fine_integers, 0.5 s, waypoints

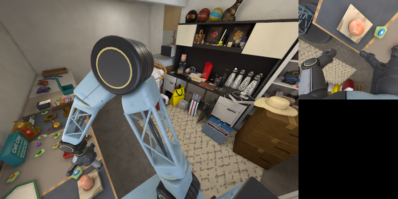R 424 333 193, 0 -1 -100, 77 64 -1, 71, tips 0 -48 176, 30 124 157, 0 46 178, -30 124 157. Base. Camera 16 160 894, 71 -41 -58, -50 -87 0
42400,33342,19256,13312,28440,-120,7071,0,-4821,17589,3034,12400,15730,0,4580,17794,-3034,12399,15731,0,0,0

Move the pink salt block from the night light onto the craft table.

41667,41534,18919,14618,27834,-46,7030,0,-4776,17586,3034,12488,15764,0,4534,17829,-3034,12487,15764,-2,0,-3
